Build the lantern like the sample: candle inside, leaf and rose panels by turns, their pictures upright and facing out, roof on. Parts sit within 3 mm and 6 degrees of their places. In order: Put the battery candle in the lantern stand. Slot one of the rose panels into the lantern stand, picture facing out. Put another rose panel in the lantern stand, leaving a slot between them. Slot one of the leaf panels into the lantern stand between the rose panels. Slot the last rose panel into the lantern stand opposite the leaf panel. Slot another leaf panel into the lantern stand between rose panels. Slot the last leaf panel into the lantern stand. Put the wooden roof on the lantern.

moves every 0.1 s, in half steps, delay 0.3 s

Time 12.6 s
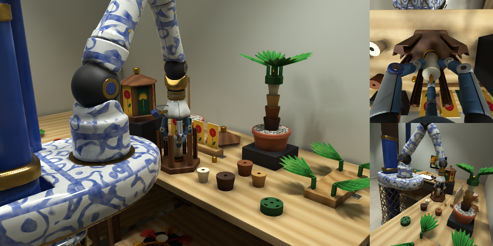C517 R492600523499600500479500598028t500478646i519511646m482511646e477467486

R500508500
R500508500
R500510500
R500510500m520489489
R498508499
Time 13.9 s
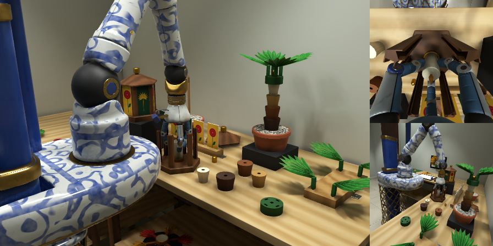C517 R492604523499600499479501598029t500477646i519511647m481511647e478469489

Rt500494500i505503500m494503500
hold
Rt500497500
Rt500499500
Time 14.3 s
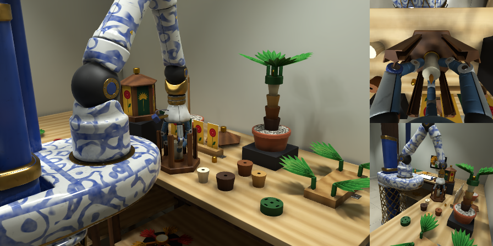C517 R492604523499600499479501598034t500474646i521512647m479512647e478469489

hold
hold
R500484500
R500466500
R500440500
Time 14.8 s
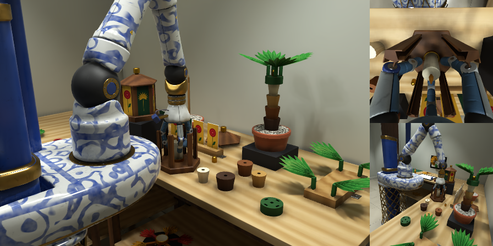C517 R492604523499600499479501598044t500470646i526515647m474515647e478469489

R500424500t500502500i497498500m503498500
R501424498t500505500i495497500m505497500
R502436501500502500500
R517444515500518500500t500505500i496498500m504498500
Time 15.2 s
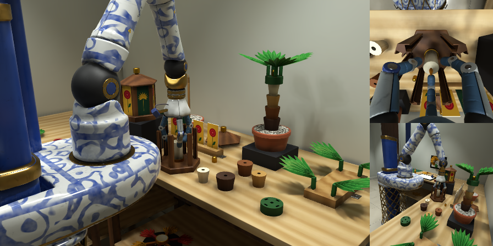C517 R492595523499600499479500598044t500470646i526515647m474515647e473463481

R536452531500536500500t500502500i496498499m504498499
R559468548500558500500t500507498i490494496m510495496
R576482563500576500500t500502500i497498499m503498499
R584496571500582500500t500500501i502501501m499501501
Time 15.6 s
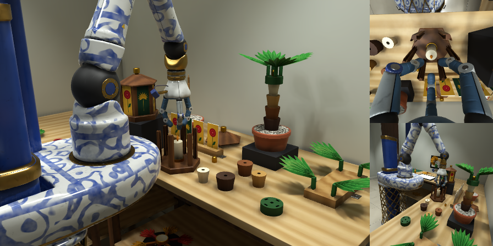C517 R494581525500600500488500599033t500476646i521512647m479512647e470460475

R584504571501580498500t500498501
R581512567502574496500i503502501
R573520561502564496500
R547528540501542498500
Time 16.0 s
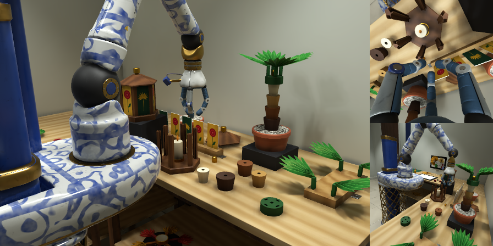C517 R510578538499600499540501592026t500478647i518510646m482510646e477467486

R524530520501522498500
R508520506
R504506502
hold
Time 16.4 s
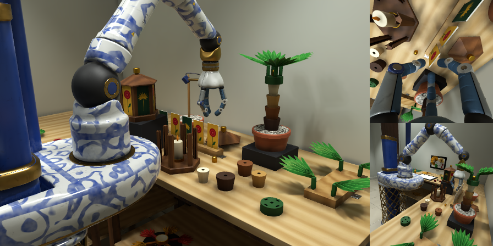C517 R523582549499600499572501569029t500478646i519511647m481511647e482476496

hold
R500510500t500503500i498499500m503498500
R502520501t500505500i496497500m505497500
R504536502502500501500
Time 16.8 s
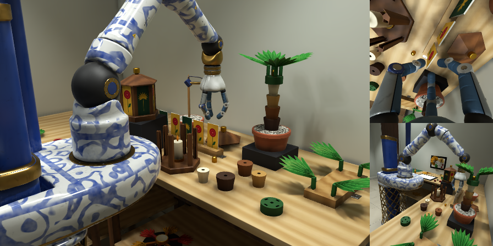C517 R523584549500600500573500568029t500478646i519511647m481511647e482477496

R505546503t500505500i496497500m505497500
R502542501t500505500i496498500m505497500
R498528499t500505500i495498500m505497500
R496514498t500505500i495498500m505497500
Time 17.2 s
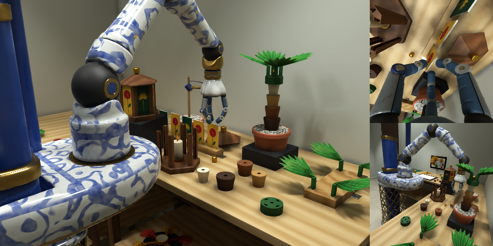C517 R524591550500600500573500568019t500483646i516509647m486509647e485480498

Rt500505500i495497500m505497500
Rt500505500i495497500m505497500
R501498498t500499500i495497500m501499499
Rt500499500i495497500
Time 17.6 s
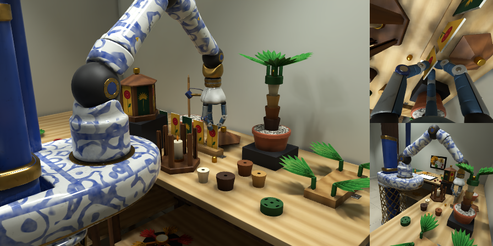C517 R524595550500600500573500568007t500489647i511506647m491506647e485482500

Rt500503499i498498499m503497498
R500498500t500510496i491494494m511493494
R500486500t500516492i485491488m518489489
R500472500t500518490i480488485m521487485
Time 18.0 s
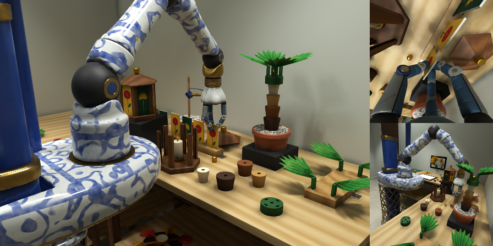C517 R524595550500600500573500568004t500488647i507505648m492505647e485481499

R500460500
R500452500i482489486m519488486
R497434496500496500500
R494418490500492500500
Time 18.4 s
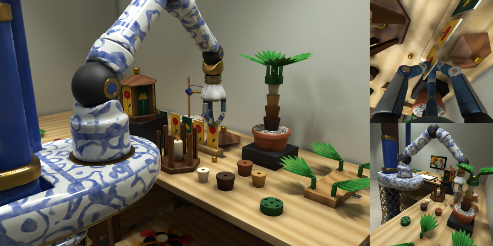C517 R524589550500600501573500568000t500490647i506504646m495504646e484479498

R486408478500484500500
R477410465501472503500
R465420448500458504500
R456434435499448506500
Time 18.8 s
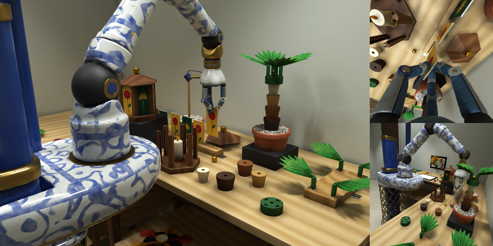C517 R522574548500600501569499572000t500490647i506504646m495504646e480471491

R448450427499442506500
R445464421501438507500
R443476415498436508500
R441486414497436507500
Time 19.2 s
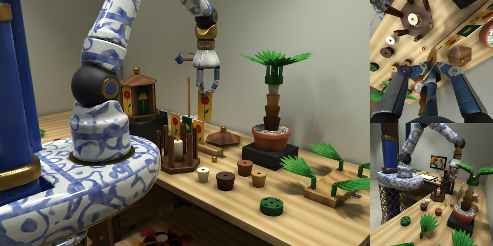C517 R513559535497600502540500592000t500490647i506504646m495504646e472461476

R443498420497440507500
R448510427497448507500
R466520451497466505500
R483526476498484504500
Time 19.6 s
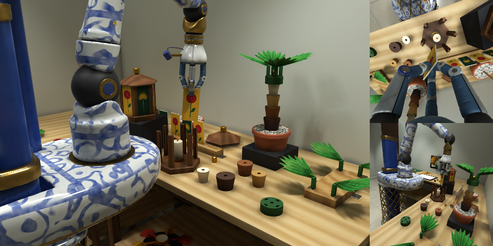C517 R501556517492600499495500600000t500490647i506504646m495504646e462455462

R494518493
hold
hold
hold
